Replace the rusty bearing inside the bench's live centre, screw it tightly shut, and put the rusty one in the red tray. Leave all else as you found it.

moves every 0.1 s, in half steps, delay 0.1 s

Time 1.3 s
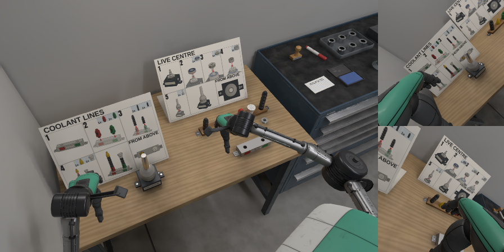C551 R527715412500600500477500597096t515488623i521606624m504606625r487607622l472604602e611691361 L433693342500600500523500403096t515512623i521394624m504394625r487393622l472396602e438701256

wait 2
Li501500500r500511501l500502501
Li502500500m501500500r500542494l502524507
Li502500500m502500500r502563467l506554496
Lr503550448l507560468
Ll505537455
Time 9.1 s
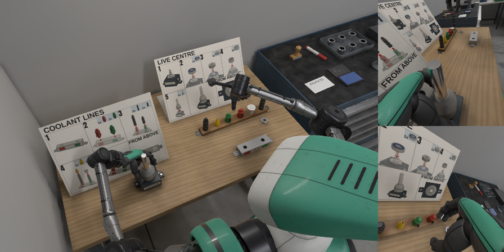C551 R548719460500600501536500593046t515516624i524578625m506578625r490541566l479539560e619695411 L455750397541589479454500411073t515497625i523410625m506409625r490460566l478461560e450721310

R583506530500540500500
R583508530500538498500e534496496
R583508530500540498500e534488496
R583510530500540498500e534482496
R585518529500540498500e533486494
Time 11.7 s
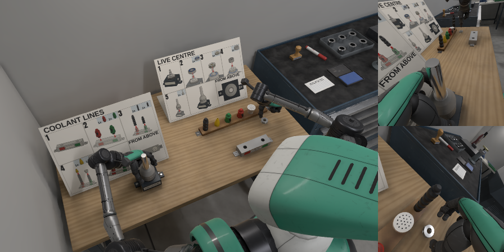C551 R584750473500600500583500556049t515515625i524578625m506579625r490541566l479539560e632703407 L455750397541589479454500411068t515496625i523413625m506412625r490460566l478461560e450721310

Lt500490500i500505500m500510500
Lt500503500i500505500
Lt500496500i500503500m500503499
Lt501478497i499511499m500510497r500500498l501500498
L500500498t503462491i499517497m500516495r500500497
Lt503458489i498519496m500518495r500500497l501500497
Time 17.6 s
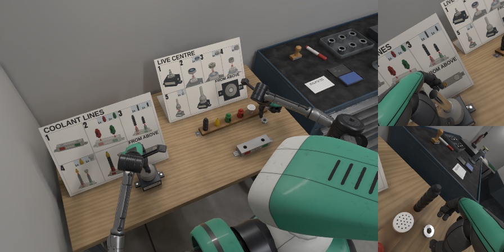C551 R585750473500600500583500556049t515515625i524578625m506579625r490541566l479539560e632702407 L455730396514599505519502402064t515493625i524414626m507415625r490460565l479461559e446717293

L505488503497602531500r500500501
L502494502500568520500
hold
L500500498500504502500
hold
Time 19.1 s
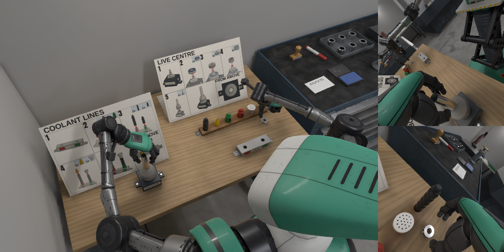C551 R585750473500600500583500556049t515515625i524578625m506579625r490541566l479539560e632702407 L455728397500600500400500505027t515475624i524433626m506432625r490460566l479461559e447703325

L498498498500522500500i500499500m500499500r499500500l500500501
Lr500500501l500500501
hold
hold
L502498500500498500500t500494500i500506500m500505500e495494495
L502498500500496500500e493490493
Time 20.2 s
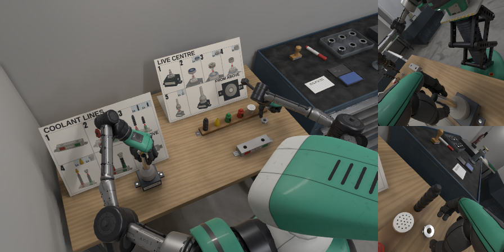C551 R585750473500600500583500556049t515515625i524578625m506579625r490541566l479539560e632702407 L455728397500600500400500510016t515469625i524438626m506439625r490460566l478461560e446699325

L500498500502438500500t504471487i498515494m499510495r500500497l501499497e477504439
L502498500502408502500t503478491i498512495m500507497r500500497l501500497
L502498500500388502500t503480493i498511496m500506498r500500497l501500498
L502498500502376500500t503481493r500500497l500500498
L502496500502374500500t504480492r500500497l500500498
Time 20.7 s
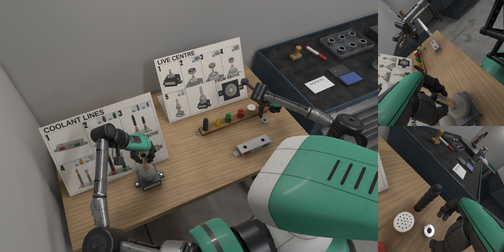C551 R584750473500600500583500556049t515515625i524578625m506579625r490541566l479539560e632702407 L454728396499600499418499443013t514467624i524439625m506440624r490460561l479461555e440700303

L502496502502378500500t505477492i497512496m500507497l500500498
L502496502502384500500t505474490i497513495m500508496r500499497l500499498
L503496504502386500500t506474489
L503496504502386500500t506474490l500499499
L503496504502382500500t506475490r500499499l500499499
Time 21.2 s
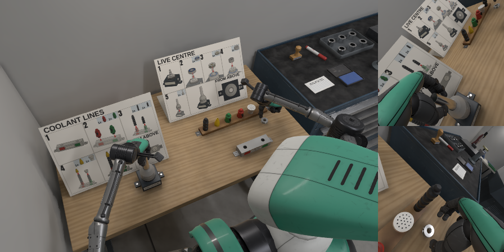C551 R584750473500600500583500556049t515515625i524578625m506579625r490541566l479539560e632702407 L455728396500600499506499400013t513467624i524439625m506440624r490459557l479460552e438696291

L503496506502378500500
L503496506500374500500e514530599
L501494506500374500500t507475490r499498499
L501494506498388502500e526516609
L503496508498412502500e516474587
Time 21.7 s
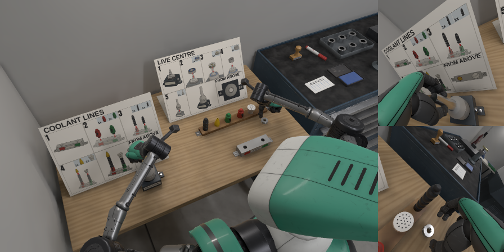C551 R584750472500600500583500556049t515515625i524578625m506579625r490541566l479539560e632702407 L455728396501600501590499456013t512467624i524440625m506440624r490458556l478459551e442702312

L503496508498430500500e501416563
L501496506498436500500t509475490e499390553
L501496504498428500500t510475490i498514495m500511496e513384559
L499496504498418500500t510474489m500511495e526392562
L497496505498430500500e528420552
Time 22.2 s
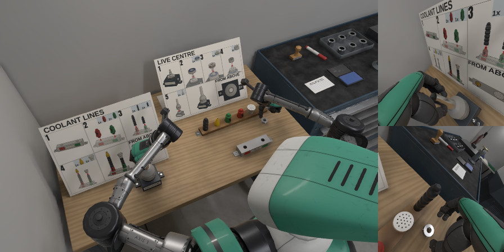C551 R584750472500600500583500556049t515515625i524578625m506579625r490541566l479539560e632702407 L455728396500600501598500519013t512466623i524439625m506439624r490457556l478459551e445679326

L497496505498462500500
Lt510475490
hold
hold
L500500502t510476490i496514494m499510496
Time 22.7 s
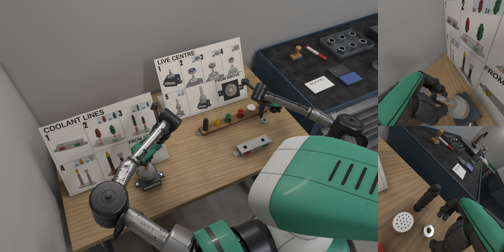C551 R585750472500600500583500556049t515515625i524578625m506579625r490541566l479539560e632702407 L455728396500600500591500541013t513467624i525439625m506439624r490457556l478459551e447675329

hold
hold
L498500502
Lt505481493i498513495m500506497
L497498505t501493498i499505499m500502499
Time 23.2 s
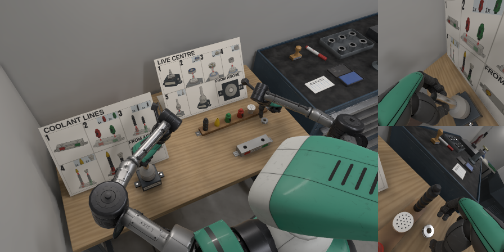C551 R585750472500600500583500556049t515515625i524578625m506579625r490541566l479539560e632702407 L455728396500600500591500542013t517467624i523437625m505441624r490457556l478459551e446675329

L495496505500502500500t499500500i501500500m500499500e502488502
L495494505500506500500t500501500i500499500m500498500
L496494503500510502500t500502500i500498500m500498500
L498496502498528502500t501502500i500498500m500498500
L498498500498552500500t500503500i500496500m500497500
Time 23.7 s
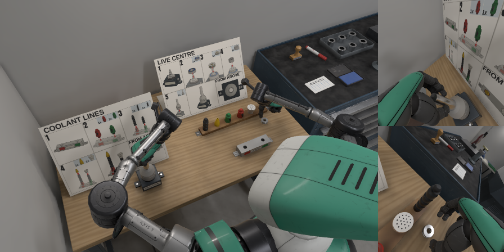C551 R585750473500600500583500556049t515515625i524578625m506579625r490541566l479539560e632702407 L455728396500600501593500537018t516470624i523435625m505437624r490457556l478459551e446673328

L500498498498580500500i500498500m500497500
L500498498500600500500e469492416
L500496498500610500500t500502500m501499501r500502504l500501502
L500498498500612500500m501499501r500501503l501502505
L500498498500614500500t499502500i500499500m501499501r500502507l500501504
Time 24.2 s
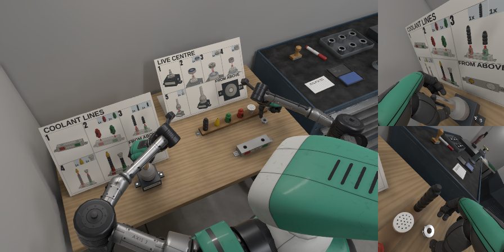C551 R585750473500600500583500556049t515515625i524578625m506579625r490541566l479539560e632702407 L455728396500600500592500461024t516473624i523433625m505434625r490458558l478459552e439673308

L500500498500614500500m501499500r500500504
L500500498500612500500r500500504l500500502e495516418
L498500498500608500500m500499500r500500502
L498498498500604498500r500500502l501500502
L498500500500600498500r500500502
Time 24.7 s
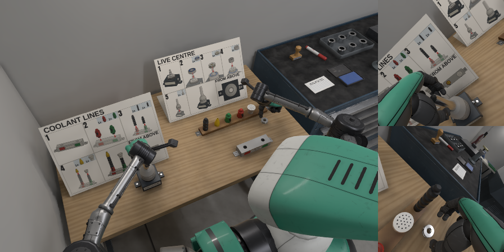C551 R585750473500600500583500556049t515515625i524578625m506579625r490541566l479539560e632702407 L455728396499600499520499402027t515474624i523432625m506433625r490459564l478460557e437677290

L496500501502598498500l500500502
L496500501502598498500r500501501
L498500500499600496500e499500549
L500500502497606496500l501501501
L500498502498610498500
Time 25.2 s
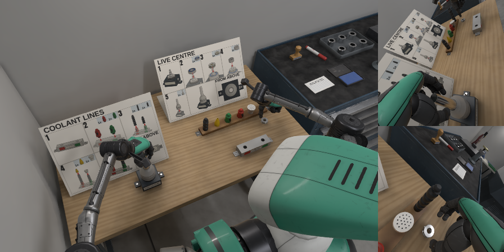C551 R584750473500600500583500556049t515515625i524578625m506579625r490541566l479539560e632702407 L455728396499600500438499421027t515474624i523432625m506432625r490460566l478460559e437678298

L502500502498614498500
L502500500498610498500e520498602
L502500500498600498500
L502496500498582498500
L502498500498548498500
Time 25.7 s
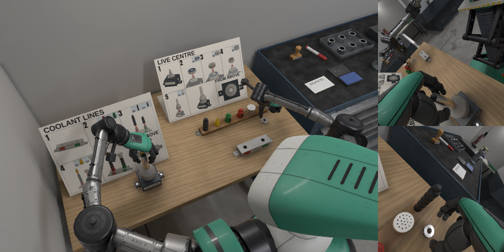C551 R584750473500600500583500556049t515515625i524578625m506579625r490541566l479539560e632702407 L455728396500600501400500501027t515474624i523432625m506432625r490460566l479461560e442679320

hold
hold
hold
hold
Lt500497500i500504500m500503500
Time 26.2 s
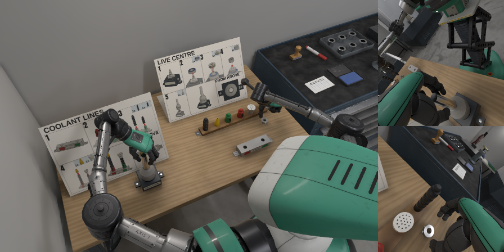C551 R584750473500600500583500556049t515515625i524578625m506579625r490541566l479539560e632702407 L455728396500600500401500515027t515474624i523432625m506432625r490460566l479461560e443679323

L500500500500498500500t500496500i500505500m500504500
L500500500500496500500i500505500m500505500
L500500498500494500500t500497500i500505500m500505500
L500498498500492500500t500497500m500504500
L500498500500486500500t500501500i500501500m501500500
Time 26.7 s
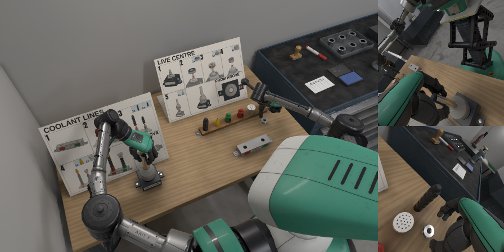C551 R585750473500600500583500556049t515515625i524578625m506579625r490541566l479539560e632702407 L455728396500600500401500511017t515470624i523438626m506438625r490460566l479461560e443679322

L500498500500464502500t501487496i499507497m500506497r500500499l500500499
L500500500500438502500t503472489i498514494m499513493r500500497l500500497e481494440
L500498498500408502500t505463482i497519492m499517491l501500497
L500498498502388500500r500500497
L500498498502382500500t507465483i497519493m499517492r500500497l501499497
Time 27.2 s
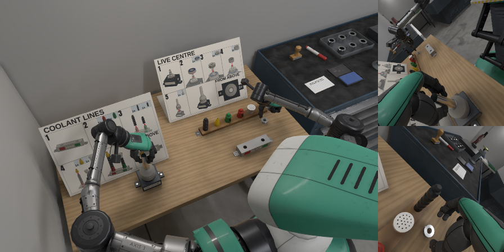C551 R584750473500600500583500556049t515515625i524578625m506579625r490541566l479539560e632702407 L455728396499600499412499452013t513467623i524440625m507440624r490460563l479461557e438679306

L502496498502384500500e493492406
L502496500502390500500t508468485i496517493m498517492r500500497l500500498
L502496500502398502500t508472488i495514494m499514493r500499497l500500498
L502496500502402502500t509478492i496511496m500510496l500500498
L502496502502404502500t508482494i498510496m501507497r500499498l500499498
